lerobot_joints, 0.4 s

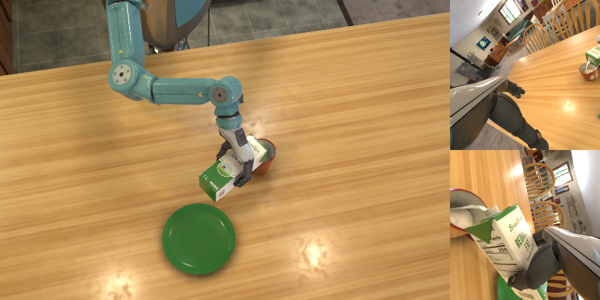R joints 74 53 -45 79 33 -88 17, 597 -510 144, -11 -41 -91, 97 -26 0, 61, tips 16 9 125, 22 84 125, 4 85 125. L joints 122 -10 -58 66 63 -115 67, 467 -77 396, 0 0 -100, -100 0 0, 96, tips 15 12 123, 21 -106 124, 4 -106 125. Torso joints 306. Camera 819 -988 1246, -21 42 -88, 84 53 5
{"right_j1.pos": 73.9, "right_j2.pos": 52.8, "right_j3.pos": -45.4, "right_j4.pos": 79.5, "right_j5.pos": 32.8, "right_j6.pos": -88.0, "right_j7.pos": 17.2, "right_grip.pos": 63, "right_thumb_x.pos": 15.6, "right_thumb_y.pos": 8.6, "right_thumb_z.pos": 124.7, "right_index_x.pos": 21.6, "right_index_y.pos": 83.9, "right_index_z.pos": 125.4, "right_middle_x.pos": 4.5, "right_middle_y.pos": 84.6, "right_middle_z.pos": 125.5, "left_j1.pos": 122.0, "left_j2.pos": -10.0, "left_j3.pos": -57.6, "left_j4.pos": 66.2, "left_j5.pos": 62.8, "left_j6.pos": -115.0, "left_j7.pos": 66.5, "left_grip.pos": 100, "left_thumb_x.pos": 15.2, "left_thumb_y.pos": 11.9, "left_thumb_z.pos": 123.1, "left_index_x.pos": 21.2, "left_index_y.pos": -105.7, "left_index_z.pos": 124.2, "left_middle_x.pos": 4.1, "left_middle_y.pos": -106.2, "left_middle_z.pos": 125.3, "t1.pos": 305.9}

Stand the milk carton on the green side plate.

{"right_j1.pos": 72.2, "right_j2.pos": 53.8, "right_j3.pos": -42.5, "right_j4.pos": 78.6, "right_j5.pos": 37.1, "right_j6.pos": -85.8, "right_j7.pos": 17.6, "right_grip.pos": 48, "right_thumb_x.pos": 18.5, "right_thumb_y.pos": 52.0, "right_thumb_z.pos": 113.6, "right_index_x.pos": 20.5, "right_index_y.pos": 53.7, "right_index_z.pos": 119.3, "right_middle_x.pos": 4.6, "right_middle_y.pos": 67.1, "right_middle_z.pos": 122.2, "left_j1.pos": 122.0, "left_j2.pos": -9.9, "left_j3.pos": -57.5, "left_j4.pos": 66.4, "left_j5.pos": 62.8, "left_j6.pos": -115.1, "left_j7.pos": 66.6, "left_grip.pos": 100, "left_thumb_x.pos": 15.2, "left_thumb_y.pos": 11.9, "left_thumb_z.pos": 123.1, "left_index_x.pos": 21.2, "left_index_y.pos": -105.7, "left_index_z.pos": 124.2, "left_middle_x.pos": 4.1, "left_middle_y.pos": -106.2, "left_middle_z.pos": 125.3, "t1.pos": 306.0}
